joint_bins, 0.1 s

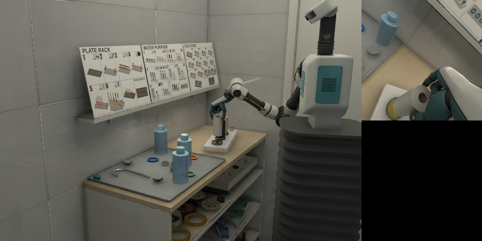R joints 12 31 116 16 -91 29, 468 -385 193, 0 -1 -100, 94 -34 0, 32, tips 15 14 124, 15 77 125, 6 45 62, -10 43 56, -22 42 50. Torso joints 425. Base. Camera 305 1575 654, 18 -95 -24, -98 -19 0

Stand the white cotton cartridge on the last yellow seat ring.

128 128 127 128 129 128 45 128 128 128 128 128 128 128 128 128 128 128 128 128 128 128 128 128 128 128
